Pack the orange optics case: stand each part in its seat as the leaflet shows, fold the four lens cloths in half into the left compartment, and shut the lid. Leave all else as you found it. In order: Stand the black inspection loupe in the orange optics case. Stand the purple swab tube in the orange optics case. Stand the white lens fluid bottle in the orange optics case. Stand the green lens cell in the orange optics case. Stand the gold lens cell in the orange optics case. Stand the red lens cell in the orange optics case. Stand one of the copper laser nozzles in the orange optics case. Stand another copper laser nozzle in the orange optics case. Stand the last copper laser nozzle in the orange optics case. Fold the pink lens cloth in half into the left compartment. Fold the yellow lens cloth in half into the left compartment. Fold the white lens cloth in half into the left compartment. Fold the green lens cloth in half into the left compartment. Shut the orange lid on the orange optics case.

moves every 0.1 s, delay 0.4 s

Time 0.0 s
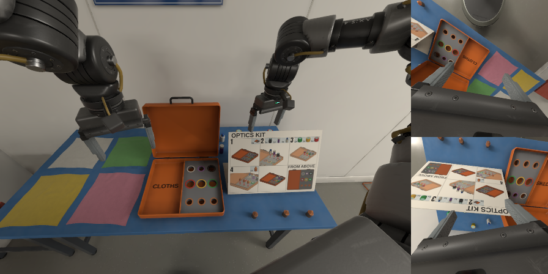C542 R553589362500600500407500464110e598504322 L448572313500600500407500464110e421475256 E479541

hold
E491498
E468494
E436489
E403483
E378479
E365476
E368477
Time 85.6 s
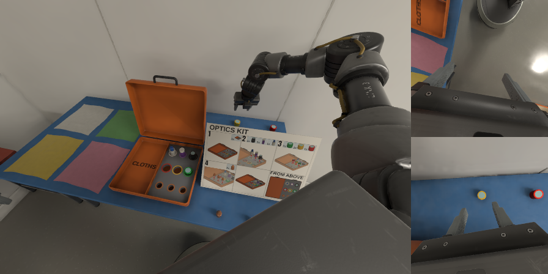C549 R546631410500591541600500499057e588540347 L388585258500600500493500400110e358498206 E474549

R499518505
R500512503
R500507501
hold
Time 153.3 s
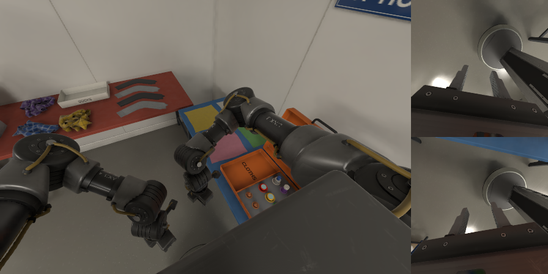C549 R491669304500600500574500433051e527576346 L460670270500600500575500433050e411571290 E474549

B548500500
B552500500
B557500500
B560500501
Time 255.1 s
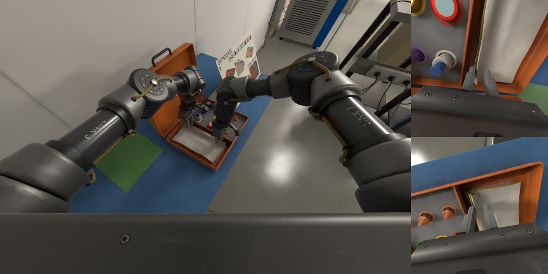C557 R514661345495599491447489416021e564558328 L475661369494599491447489416020e458566322 E500557

R499486500503500499500 L501486499502500499500
R499478501504500498500e500480502 L500478500503500498500
R498473500504500497500 L500474497504499497500
R499471499504497497500 L498471493505496497500
R500474497504493497514 L497473487504493497514
R501482497503490498500 L496481482503490498500
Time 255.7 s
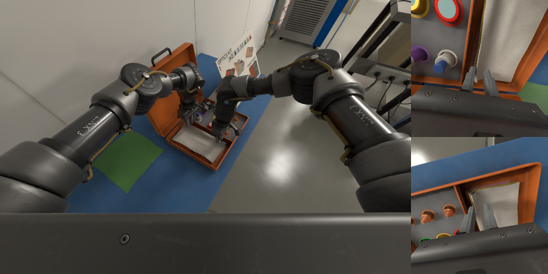C558 R514659344495600493447492416021e565557328 L476659369495600493446491416020e453563324 E500557

R502491496501488499500 L495491478501488499500
R502496496500486500500 L495496475500487500500
R501498496500486500500 L495498475499486500500
R499498495500486500500 L495498475499486500500e484494499
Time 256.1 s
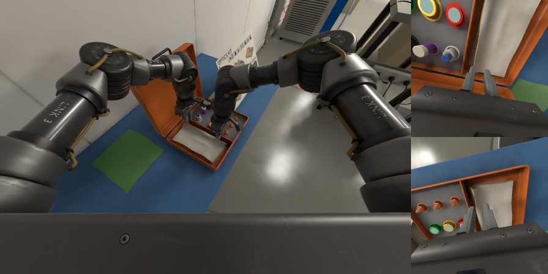C557 R514648344499600499451499413021e565547328 L475648366499600499451499413020e437553327 E500557

R498498495500486500500 L495498475500486500500
R499497495500487500500 L496498475500487500500
R499497496500487500500e498491500 L496498475499487500500
R499498496500487500500 L497498476499486500500
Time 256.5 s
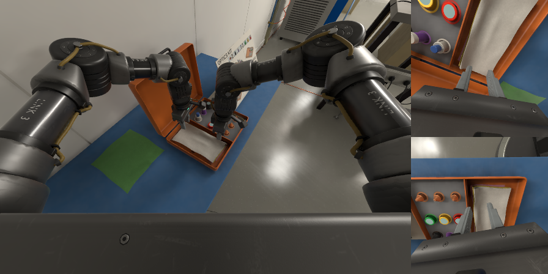C558 R514645343500600500468500405035e565544328 L473645356500600500468500405034e426551327 E500557

R498498496500486500500 L497498476500486500500e491499499
R497498495499486500500 L497498475500487500500e494493500
R497497496500487500500 L497497475500487500500e495494500
R497497496500487500500 L498497475499486500500e496498500
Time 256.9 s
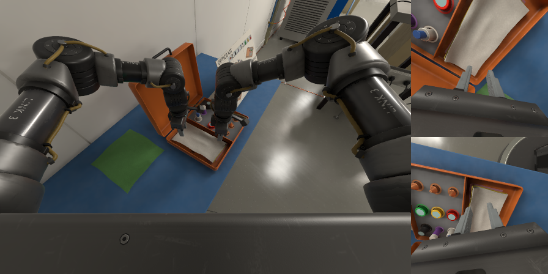C557 R514644341500600501488501401035e564541328 L471644346500600500488500401034e420550327 E500557

R497498496500487500500 L499498476499486500500e498496500
R497499496500488500500 L500499479500488500500e501493501
R497498496500490500500 L500498483500491500500e501493501
R497498497500493500500 L500498487499493500500
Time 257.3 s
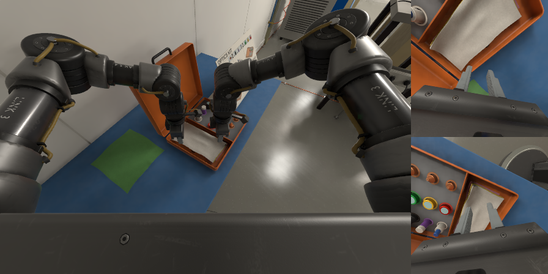C558 R513643339500600500508500400035e563539328 L470643335500600501508501400034e416548326 E500557

R498499499500495500500 L500499491499495500500
hold
R499500500 L500500499
hold
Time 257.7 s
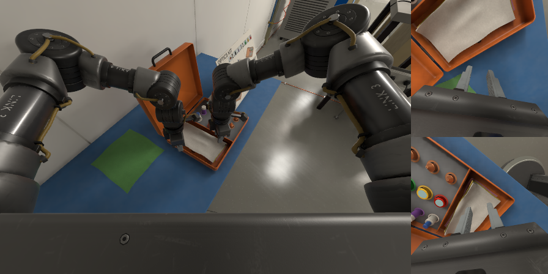C558 R512642337500600500526500403035e561537328 L470642326500600500525500403034e416546326 E500557

hold
hold
B500500506
B500500517
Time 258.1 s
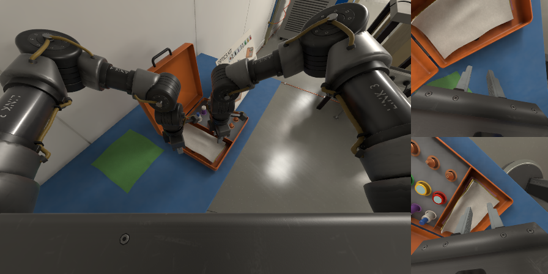C558 R511642337500600500530500405035e561537328 L470642324500600500530500405034e416547326 E500557

B500500530
B500500542
L498500499 B500500552
R498499500 L498500499 B500500560
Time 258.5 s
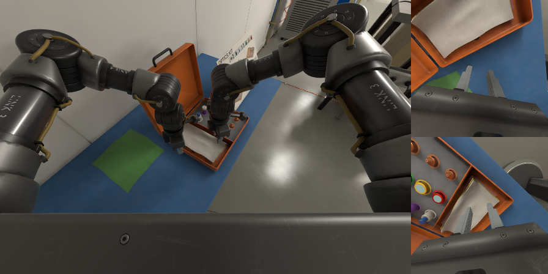C557 R511642337500600500530500405035e561537328 L470642324500600500530500405034e416547327 E500557

B500500566
R499500500 B500500572
B500500574
R499500499 L499500500 B500500575
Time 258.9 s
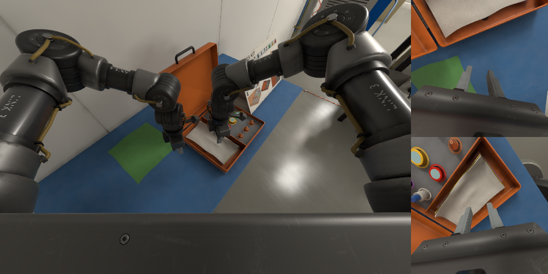C558 R511642337500600500530500405035e563537326 L470642324500600500530500405034e418546328 E500557

L499500500501499500500 B500500574
B500500570
L501499499500500500500 B500500565
B500500557
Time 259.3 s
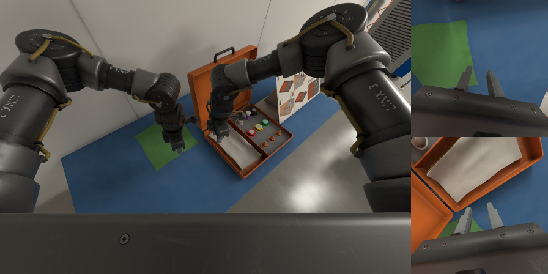C558 R510642337500600500530500405035e563537326 L470642324500600500530500404034e419547328 E500557

B500500549
B500500538
R502500500 L501500500 B500500527
B500500515
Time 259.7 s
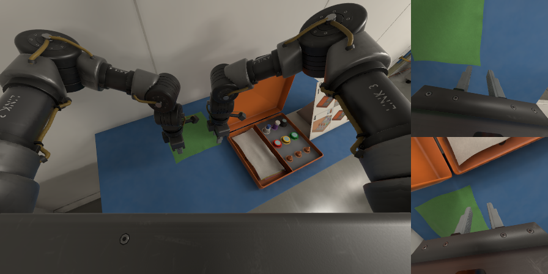C557 R511642337500600500530500405035e563537327 L470642324500600500530500405034e418547328 E500557

R503500500 L502500500
hold
hold
hold
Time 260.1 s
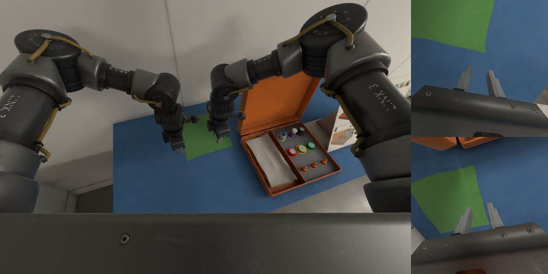C557 R511642337500600500530500405035e561537328 L470642324500600500530500405034e416547326 E500557

hold
R498502505500499500500 L498502506
R496504512500498500500 L497504512
R495507518500497500500 L496507518
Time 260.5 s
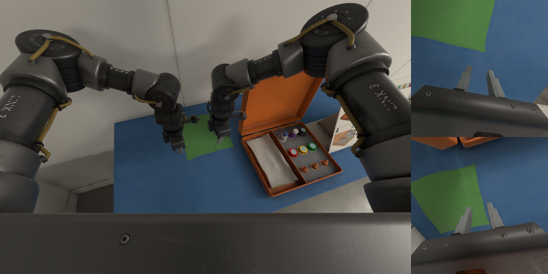C558 R511642337500600500530500405035e560537328 L470642324500600500530500405034e415547326 E500557

R493508523500497500500 L494508522500499500500
R492509525500497500500 L493509524
R492508525500496500500 L494509524
R492509524500496500500 L494510524
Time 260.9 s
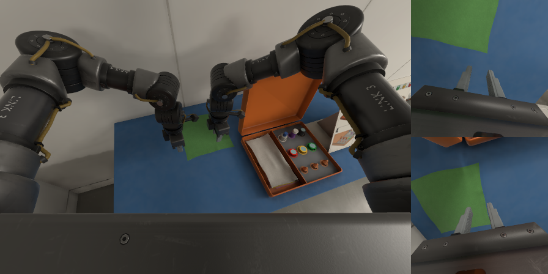C557 R510643341500600500532500405035e559538328 L469643328500600500530500405034e415547326 E500557

R493510524501496500500 L495510524500499500500
R495512523501497500500 L497513524
R497516522501497500500e485521498 L499517522
R499520519e489529497 L501520518
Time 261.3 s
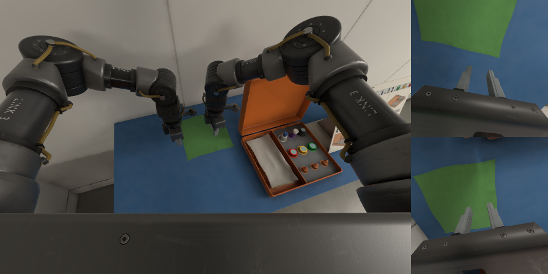C558 R507647351500600499537499407035e553542328 L466647338500600500531500405034e414549326 E500557

R501522516e491530495 L503521515
R504523513500500500500e489528495 L505522512
R505521510e491525495 L506521510
R507519508 L507519508
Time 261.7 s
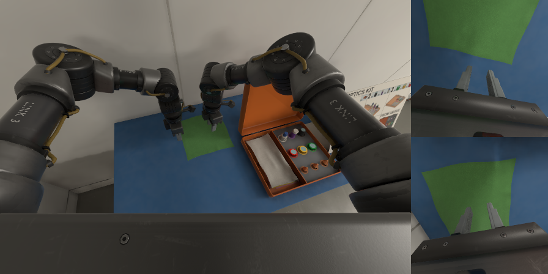C557 R505653361500600500541500409035e546549327 L465654347500600499532499405034e417553326 E500557

R508517506 L507516505
R508514504 L508513503
R507511502 L508511502
R505508501 L506508502
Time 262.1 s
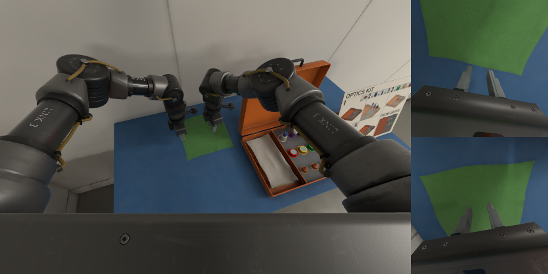C558 R506662366500600500541500409035e542561325 L467663352500600499532499405034e423560326 E500557

R505506502e500510498 L504506501
L502503501
hold
R500500500
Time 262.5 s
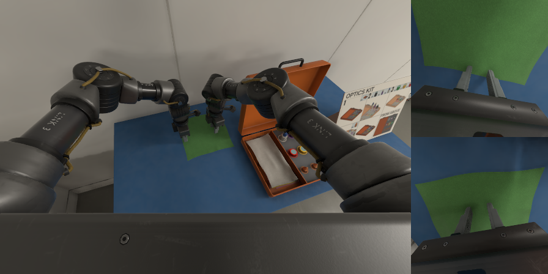C558 R509668367500600500541500409035e540567323 L470668354500600500532500405034e428564326 E500557

hold
hold
R500501500 L500500500
R500502500 L500502500
R500502500 L500503500
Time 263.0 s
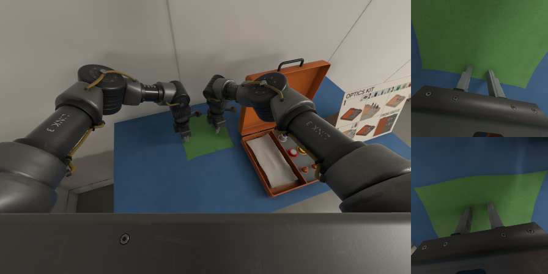C557 R510669368500600500541500409035e541569323 L471670354500600500532500405034e430566326 E500557

R500502500 L500503499
R500503499 L500502499
R500503499 L500503500
R500504499
hold
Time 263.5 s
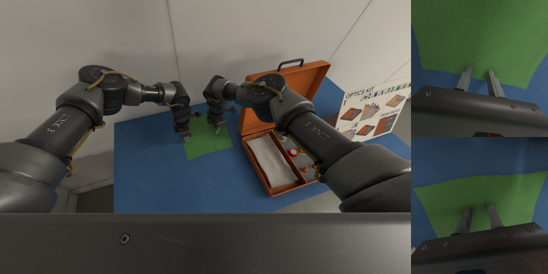C558 R510670368500600500541500409035e540570323 L471670354500600500532500405034e430566325 E500557

R500503499
hold
hold
R500503499500500500494 L500503500500499500494
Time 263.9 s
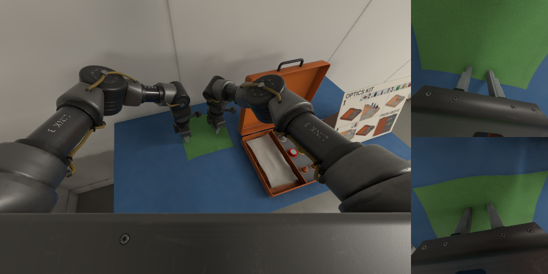C557 R510670368500600500541500409034e540570323 L471670355500600500532500405034e430566326 E500557

hold
hold
L500502500
R500504500500500500494 L500503500500500499494
hold
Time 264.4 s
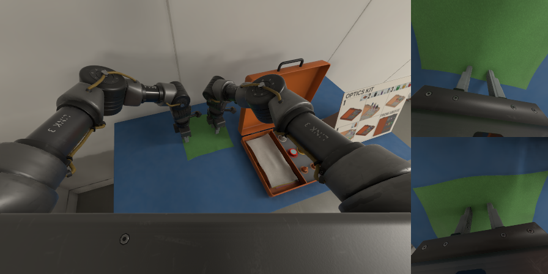C557 R510670368500600501541500409034e540570323 L471670355500600500533500405029e430566326 E500557

R500503501
hold
R500503500500500500494 L500503500500500500494
hold
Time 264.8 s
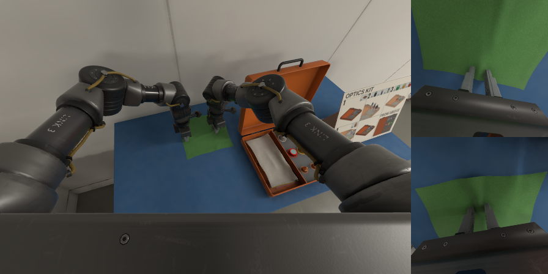C557 R510670368500600500541500409024e540570323 L471670355500600500533500405023e430566326 E500557

hold
R500504500
R500503500499500500494 L500503500500500500494
hold
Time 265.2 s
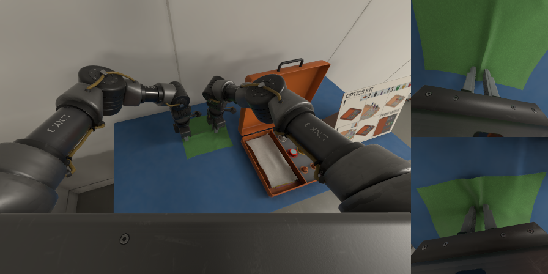C557 R510670368500600500541500409018e540570323 L471670355500600500533500405018e429566326 E500557

R500504500500500500500
R500504500500500500497
R500503500500500500496 L499503500499500500496
hold
L499503500500500500497
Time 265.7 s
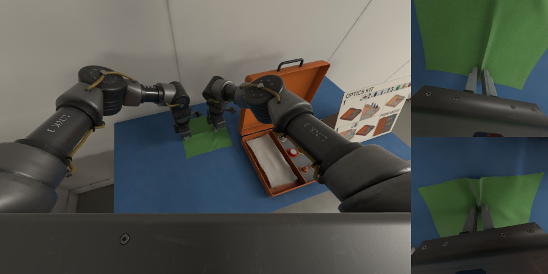C557 R510670368500600500541500409012e539571323 L471670355500600500533500405012e429566326 E500557

hold
R500504500500500500495
hold
R501503500
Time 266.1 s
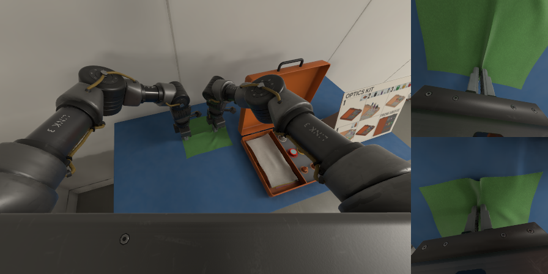C557 R510670368500600500541500409007e539570323 L471670355501600500533500405006e429566326 E500557

hold
hold
hold
hold
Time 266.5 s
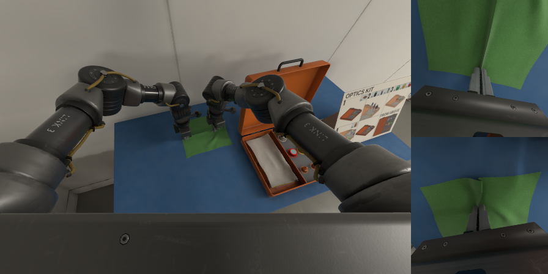C557 R510670368500600500541500409002e540571323 L471670355501600500532500405002e429566326 E500557

hold
hold
R501504500
L499504500
R501503500
L499503500
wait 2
R501504500
hold
R501503500
hold
L499504500
hold
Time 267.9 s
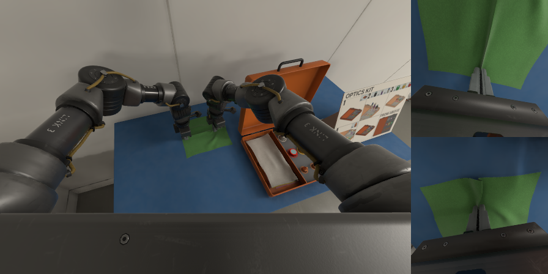C557 R510670368500600500541500409002e540570323 L471670355501600500532500405002e429566326 E500557

L499503500
R501504500
hold
hold
R501503500
hold
hold
hold
hold
R501504500
hold
R501503500
L499504500
hold
R501504500 L499503500
hold
hold
R501503500
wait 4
R501504500
hold
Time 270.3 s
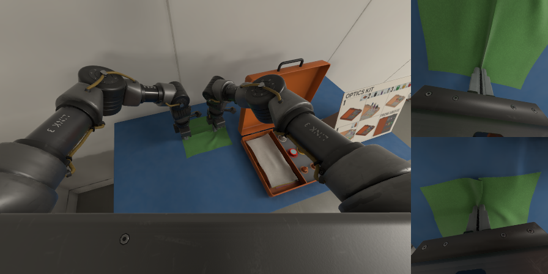C557 R510670368500600500541500409002e540570323 L471670355501600500532500405002e429566326 E500557

R501503500 L499504500
hold
hold
R501504500 L499503500
hold
R501503500
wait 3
R501504500
hold
hold
R501503500
R501502500 L499502500
L499501500
R501501500
hold
L499500500
hold
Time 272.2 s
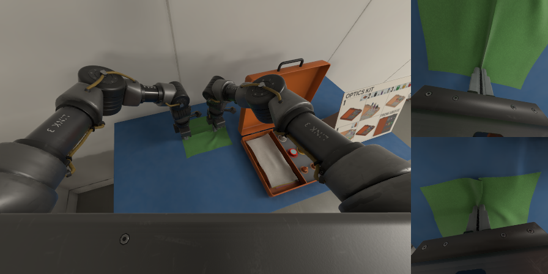C557 R510670368500600500541500409002e540570323 L471670355501600500532500405002e429566326 E500557

hold
R498494499 L496495499
R495488498500501500500 L493488497
R492480497 L490480497
R490476496 L490476496
R491472496500501499500 L490473495
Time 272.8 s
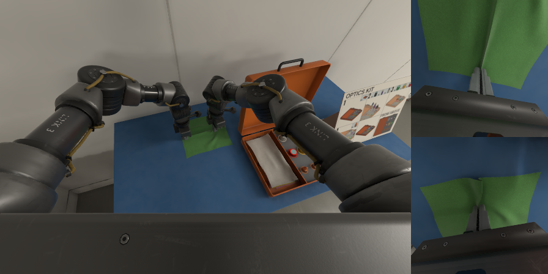C557 R510670368500600500541500409002e540570323 L471670354501600500532500405002e429566325 E500557

R492472496 L492473494
R494471496500501500500 L492472495
R494471495499501500500 L493472495499501501500
R494472492499502500500 L492473494499502501500
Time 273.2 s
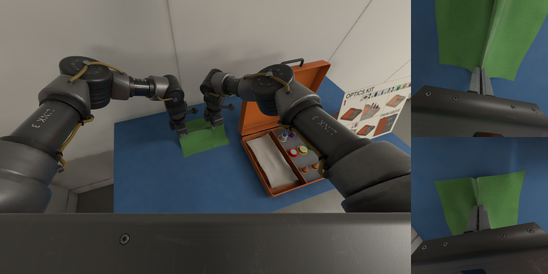C557 R506662366500600500540500408002e542565324 L467661353501600500533500405002e423561326 E500557

R493474488500504500500 L491474493500503501500
R492477482500508500500 L488477491500506500500
R491481477500511500500e508483503 L487482490500510500500
R490488472500513499500e504484500 L487488489499512500500
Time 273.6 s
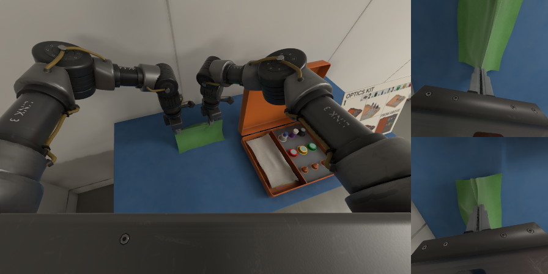C558 R503650364500600500539500408002e544556326 L464649351500600500532500405002e417552326 E500557

R490492469500515500500e505490502 L486493489499514501500
R490496468499516500500e503493499 L487496489500515501500
R491496469499515500500e500493500 L489497489500514500500
R490497469499514500500e498495500 L490497489500514500500
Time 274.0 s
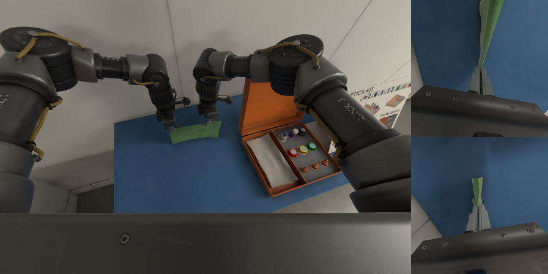C557 R500641356500600501527501404002e548550327 L459641347500600500521500402002e410545325 E500557

R489497469500515500500e495494499 L490497490500514500500
R489497469500515500500e493494499 L491497490499514500500
R489497469499515500500e492497499 L491497489499514500500
R488497469499515500500e489494498 L491498489500514500500
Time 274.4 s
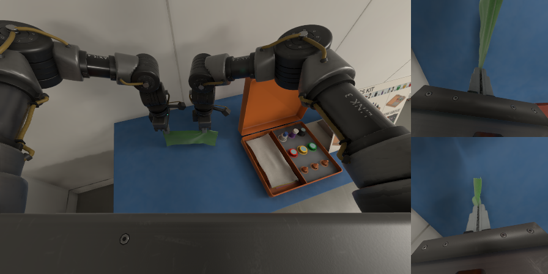C558 R495638343500600500505500400002e549545327 L454638342500600500500500400002e404541323 E500557

R487498469500516499500e486495498 L492498489500514500500
R486497470500515499500e486499498 L492496489500514501500
R485496470499515500500e486503497 L492495490500514501500
R487497471499514500500e486503497 L494498489500513500500
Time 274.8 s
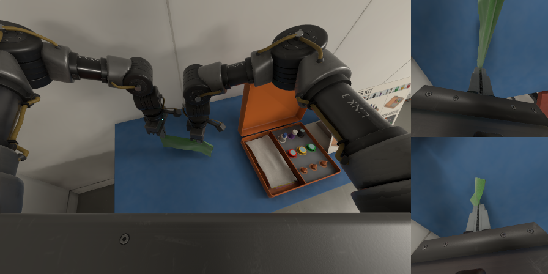C557 R491639330500600500482500402002e547545327 L450639338500600500479500402002e400541322 E500557

R489497475500513500500e485498496 L495498490500512500500
R491498482500510500500e485493495 L496498493500509500500
R493499487499507500500e490493497 L497499495500506500500
R497499494e495496498
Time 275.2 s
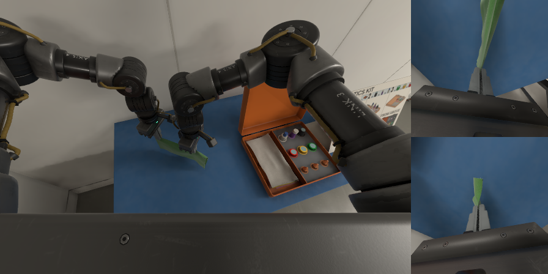C557 R485636317500600500461500408002e540542326 L447636333499600500460500409002e397537320 E500557

R500500497500501500500
hold
hold
R500500500
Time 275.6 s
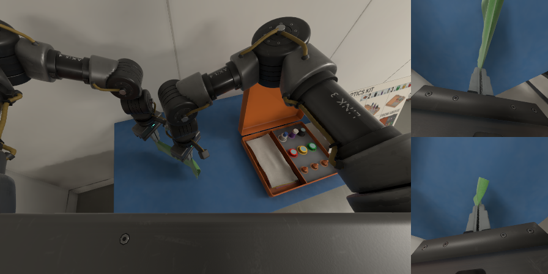C557 R481636310500600499449500414002e535541324 L446636331500600500449500414002e394537319 E500557

hold
hold
hold
hold
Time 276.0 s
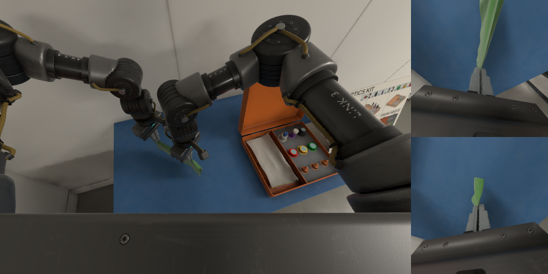C558 R481635310500600500449500414002e534540324 L446635330500600500449500414002e394536319 E500557

hold
hold
hold
hold
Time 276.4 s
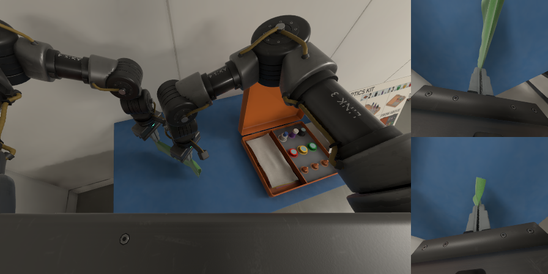C558 R481635310500600500449500414002e534540324 L446635330500600500449500414002e394536319 E500557

hold
hold
hold
hold
